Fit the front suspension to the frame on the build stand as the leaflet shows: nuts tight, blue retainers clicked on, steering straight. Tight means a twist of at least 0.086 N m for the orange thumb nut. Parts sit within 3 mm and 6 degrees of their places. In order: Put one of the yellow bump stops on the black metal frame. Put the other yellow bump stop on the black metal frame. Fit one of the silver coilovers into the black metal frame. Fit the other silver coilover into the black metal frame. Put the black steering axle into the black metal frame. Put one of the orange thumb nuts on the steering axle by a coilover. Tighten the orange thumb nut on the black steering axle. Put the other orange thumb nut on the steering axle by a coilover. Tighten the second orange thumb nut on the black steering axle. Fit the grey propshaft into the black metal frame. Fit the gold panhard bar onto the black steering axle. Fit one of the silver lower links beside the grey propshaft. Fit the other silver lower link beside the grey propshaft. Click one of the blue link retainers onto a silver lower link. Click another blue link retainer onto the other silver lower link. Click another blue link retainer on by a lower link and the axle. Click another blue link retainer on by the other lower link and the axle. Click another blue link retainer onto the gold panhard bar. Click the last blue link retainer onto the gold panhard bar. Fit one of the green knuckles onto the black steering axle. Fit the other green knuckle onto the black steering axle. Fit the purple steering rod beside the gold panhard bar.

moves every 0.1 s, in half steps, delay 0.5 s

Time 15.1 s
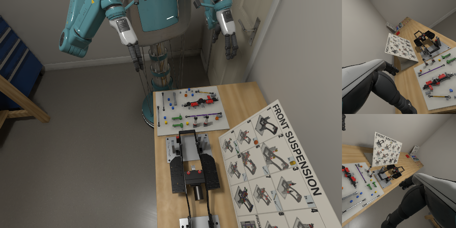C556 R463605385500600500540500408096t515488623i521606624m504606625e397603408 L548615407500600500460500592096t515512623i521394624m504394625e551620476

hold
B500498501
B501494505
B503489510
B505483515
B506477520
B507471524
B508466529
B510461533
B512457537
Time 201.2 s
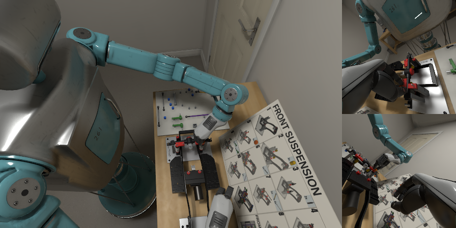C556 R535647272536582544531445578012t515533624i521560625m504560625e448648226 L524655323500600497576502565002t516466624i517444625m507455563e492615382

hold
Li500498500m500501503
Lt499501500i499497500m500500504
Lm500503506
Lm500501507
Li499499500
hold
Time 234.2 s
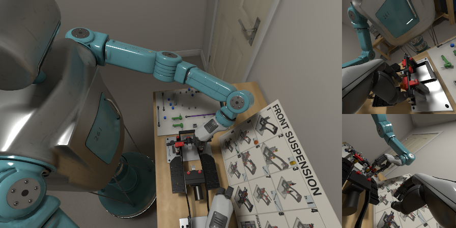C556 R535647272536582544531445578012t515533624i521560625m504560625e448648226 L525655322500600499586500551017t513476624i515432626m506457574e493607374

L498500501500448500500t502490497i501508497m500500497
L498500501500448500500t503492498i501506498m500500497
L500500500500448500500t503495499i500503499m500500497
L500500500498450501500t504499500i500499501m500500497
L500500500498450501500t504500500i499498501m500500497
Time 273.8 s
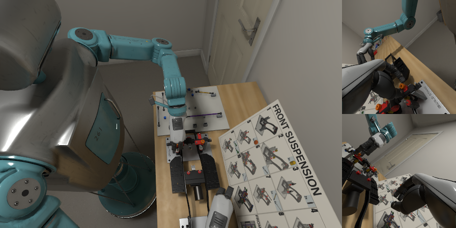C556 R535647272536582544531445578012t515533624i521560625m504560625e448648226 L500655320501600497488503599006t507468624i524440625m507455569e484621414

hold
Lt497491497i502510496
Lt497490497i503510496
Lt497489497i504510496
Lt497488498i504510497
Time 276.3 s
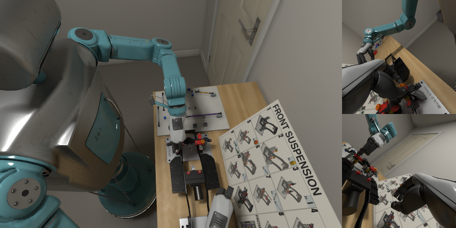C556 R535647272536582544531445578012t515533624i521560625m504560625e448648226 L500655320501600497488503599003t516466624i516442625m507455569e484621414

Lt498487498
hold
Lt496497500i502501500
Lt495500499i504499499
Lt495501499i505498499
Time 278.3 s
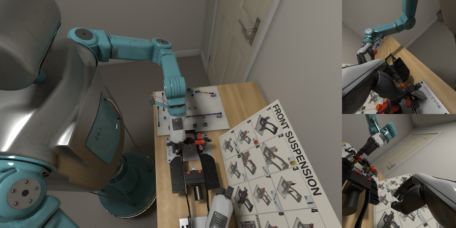C556 R535647272536582544531445578012t515533624i521560625m504560625e448648226 L500655320501600497488503599003t516466624i516442625m507455569e484621414

Lt500487498i502511497
hold
Lt496499499i503500500
Lt495501499i504497500
Lt497503499i503496500
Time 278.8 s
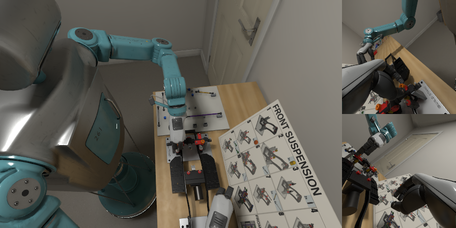C556 R535647272536582544531445578012t515533624i521560625m504560625e448648226 L500655320501600497488503599001t511466624i520443625m507455569e484621414

Lt502505500i499494500
Lt508507500i492493500
Lt512506500i489494500
Lt510502500i490498500
Lt506497499i495504499
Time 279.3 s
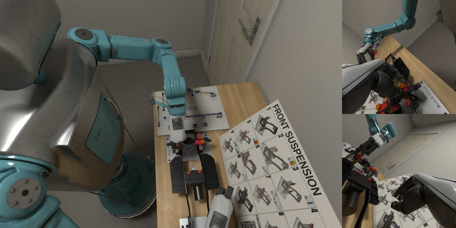C556 R535647272536582544531445578012t515533624i521560625m504560625e448648226 L500655320501600497488503599000t505464624i526445625m507455569e484621414

Lt502491499i499510499
Lt501488498i501512498
Lt499490498i502510498
Lt498490498i502510497
hold
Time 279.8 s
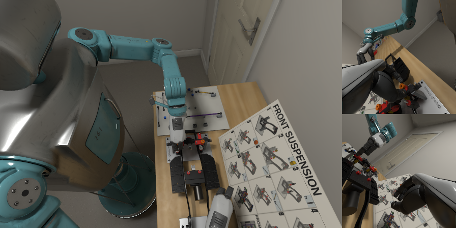C556 R535647272536582544531445578012t515533624i521560625m504560625e448648226 L500655320501600497488503599009t514470624i517437625m507455569e484621414

Lt498490497i503510496
Lt498489497i504510496
Lt497488497
Li503511497
Lt499487498
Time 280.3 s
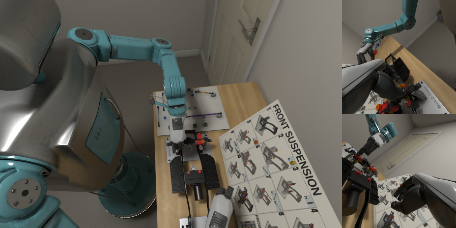C556 R535647272536582544531445578012t515533624i521560625m504560625e448648226 L500655320501600497488503599003t515467624i516442625m507455569e484621414

hold
Lt496498500i502501500
L502502499t495500499i505498500
Lt495501499i505497500
Lt499503500i501495500
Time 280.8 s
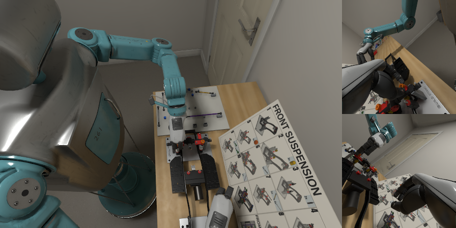C556 R535647272536582544531445578012t515533624i521560625m504560625e448648226 L500655320501600497488503599000t510465624i522444625m507455569e484621414

Lt505506500i494494500
Lt511507500i489494500
Lt512505500i489496500
Lt508500499i493501499
Lt504493499i498507499
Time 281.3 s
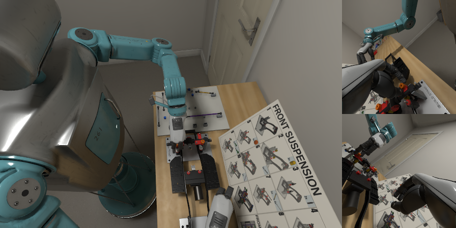C556 R535647272536582544531445578012t515533624i521560625m504560625e448648226 L500655320501600497488503599000t504464624i528444625m507455569e484621414

Lt501488498i501512498
Lt499489498i502511498
Li502510497
Lt498491498
Lt498490497i503510496
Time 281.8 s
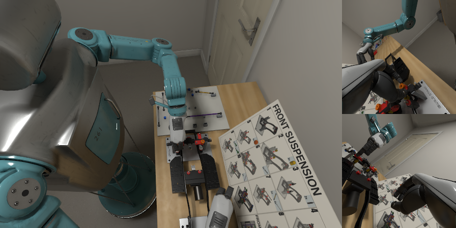C556 R535647272536582544531445578012t515533624i521560625m504560625e448648226 L500655320501600497488503599009t515470624i516438625m507455569e484621414

Lt497489497i503510497
Lt497488497i503510497
Li502510497
Lt498487498i502511497
hold
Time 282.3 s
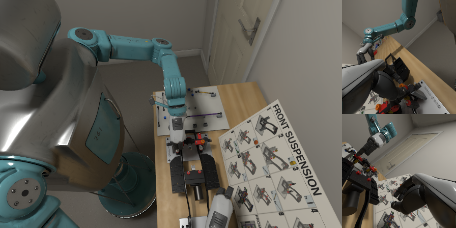C556 R535647272536582544531445578012t515533624i521560625m504560625e448648226 L500655320501600497488503599003t515467624i517442625m507455569e484621414

Lt496497500i503502500
Lt496499500i504499500
Lt495501500i505498500
Lt498502499i502497499
Lt503506500i497494500
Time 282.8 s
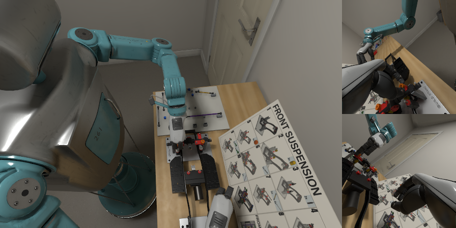C556 R535647272536582544531445578012t515533624i521560625m504560625e448648226 L500655320501600497488503599000t510465624i522444625m507455569e484621414

Lt509507500i491493500
Lt512506500i488495500
Lt510502500i492499500
Lt506496499i497505499
Lt502490498i500510498
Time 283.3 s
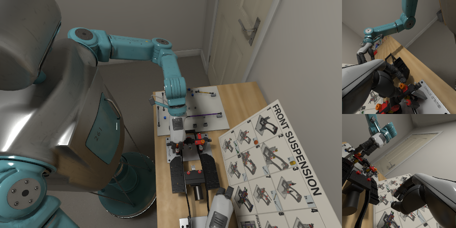C556 R535647272536582544531445578012t515533624i521560625m504560625e448648226 L500655320501600497488503599000t503464624i528444625m507455569e484621414

Lt501488497i501512497
Lt498490498
hold
Lt498490497i503509497
Lt498490497i504510497
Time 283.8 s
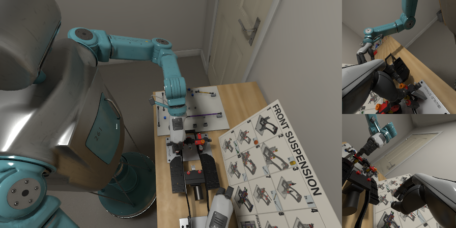C556 R535647272536582544531445578012t515533624i521560625m504560625e448648226 L500655320501600497488503599008t516470624i516439625m507455569e484621414

Lt497489497
Lt497489498i503511497
Lt498488498i502511497
Lt500488498
Lt501488498i500510497
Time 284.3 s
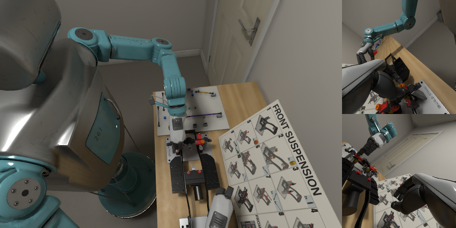C556 R535647272536582544531445578012t515533624i521560625m504560625e448648226 L500655320501600497488503599003t515466624i516442625m507455569e484621414

Lt497498500i503500500
Lt495500500i505498500
Lt496502499i504497500
Lt501504499i500495500
Lt507506500i493494500
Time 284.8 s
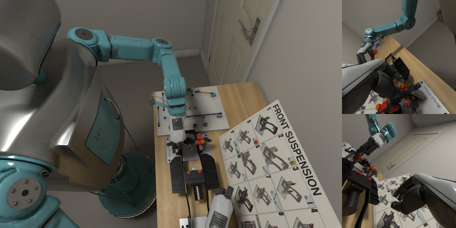C556 R535647272536582544531445578012t515533624i521560625m504560625e448648226 L500655320501600497488503599000t508464624i523445625m507455569e484621414

Lt512506500i489494500
Lt511503500i490497500
Lt507498499i494502499
Lt503492498i499508498
Lt501489498i501512498
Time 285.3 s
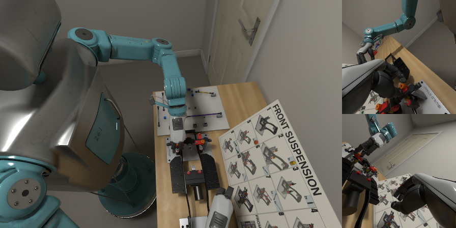C556 R535647272536582544531445578012t515533624i521560625m504560625e448648226 L500655320501600497488503599001t503465624i527443625m507455569e484621414

Lt499490498i502511498
Lt498491498
Li502510497
Lt498490497i503510496
Lt497489497
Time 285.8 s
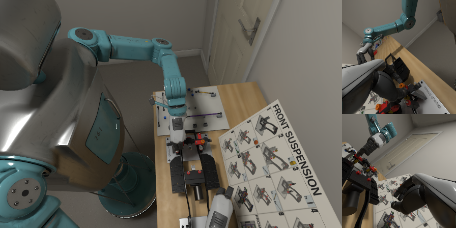C556 R535647272536582544531445578012t515533624i521560625m504560625e448648226 L500655320501600497488503599005t516468623i516440624m507455569e484621414

Lt497488498i503510497
Li503510497
Lt499487498i503511497
hold
Lt496497499i502501500
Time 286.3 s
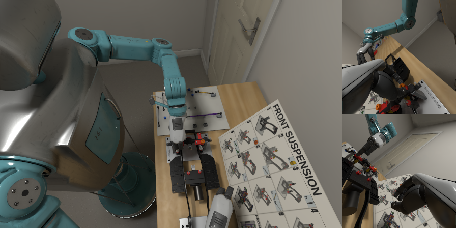C556 R535647272536582544531445578012t515533624i521560625m504560625e448648226 L500655320501600497488503599003t514466624i517442625m507455569e484621414

Lt495500499i503498500
Lt495501499i504497500
Lt499503500i502496500
Lt504506500i496494500
Lt510507500i490494500
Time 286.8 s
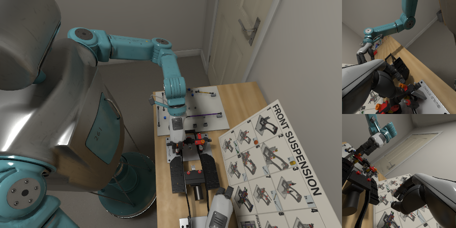C556 R535647272536582544531445578012t515533624i521560625m504560625e448648226 L500655320501600497488503599000t508464624i524446625m507455569e484621414

Lt512505500i489495500
Lt509501500i492500500
Lt505494499i497506499
Lt502489498i501511498
Lt501488498i502512498
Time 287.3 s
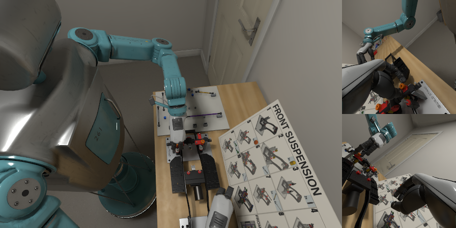C556 R535647272536582544531445578012t515533624i521560625m504560625e448648226 L500655320501600497488503599003t504466624i527442625m507455569e484621414

Lt498490498i502510497
hold
Lt497490497i502510496
Lt497489497i503510497
Li504510497
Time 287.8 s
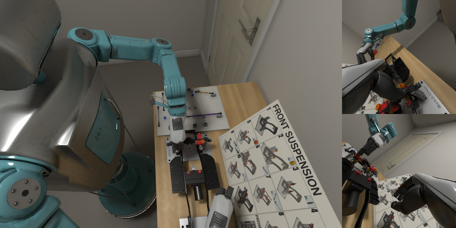C556 R535647272536582544531445578012t515533624i521560625m504560625e448648226 L500655320501600497488503599004t516467624i516441625m507455569e484621414

Lt497488497
Lt498488498i502511497
Lt499488498
Lt501488498i500510497
Lt496499500i503500500
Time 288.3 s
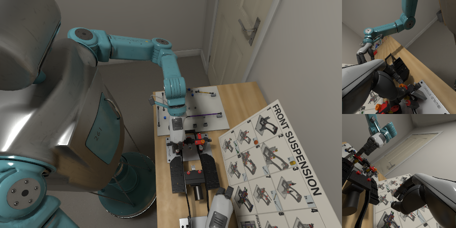C556 R535647272536582544531445578012t515533624i521560625m504560625e448648226 L500655320501600497488503599003t514466624i518442625m507455569e484621414

Lt495501500i505498500
Lt496502500i503496500
Lt502505500i499494500
Lt508506500i492493500
Lt513506500i489494500
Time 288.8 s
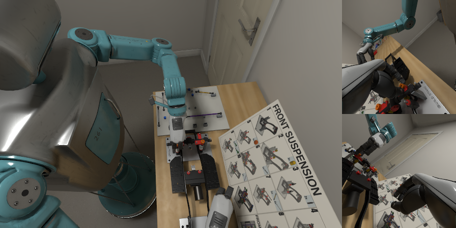C556 R535647272536582544531445578012t515533624i521560625m504560625e448648226 L500655320501600497488503599000t507463624i524446625m507455569e484621414

Lt511503499i491498499
Lt506497499i495504499
Lt502491498i499510498
Lt500488498i501512498
Lt498490498i502510498
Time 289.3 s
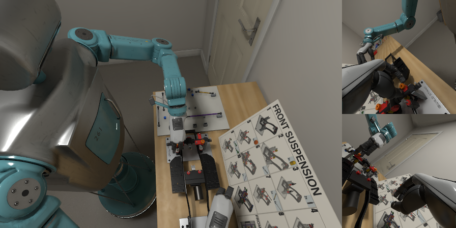C556 R535647272536582544531445578012t515533624i521560625m504560625e448648226 L500655320501600497488503599005t506467625i525440625m507455569e484621414

hold
Lt498491497i503510497
Lt498490497
Lt497489497i503510496
Li503511497
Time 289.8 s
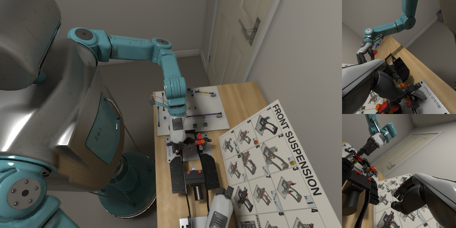C556 R535647272536582544531445578012t515533624i521560625m504560625e448648226 L500655320501600497488503599003t516466624i516442625m507455569e484621414

Lt498488498i503511497
hold
Lt501488498i501510497
Lt497497500i503501500
Lt495500500i504498500
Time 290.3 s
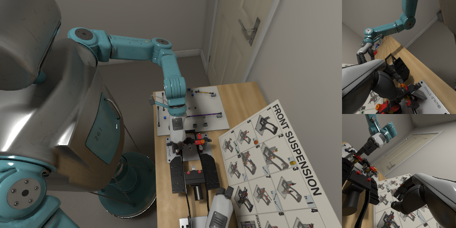C556 R535647272536582544531445578012t515533624i521560625m504560625e448648226 L500655320501600497488503599002t513466624i519443625m507455569e484621414

Lt496502500i504496500
Lt499504499i500495499
Lt506506500i495494500
Lt511506500i490494500
Lt512505500i490496501
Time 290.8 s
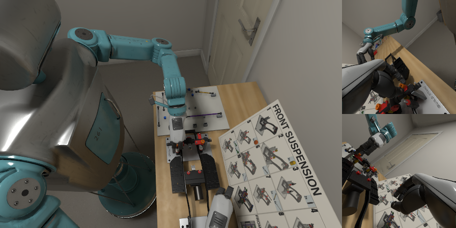C556 R535647272536582544531445578012t515533624i521560625m504560625e448648226 L500655320501600497488503599000t507463624i525446625m507455569e484621414

Lt508499499i493501500
Lt504493498i498507498
Lt501488497i500512497
Lt498489498i501511497
hold
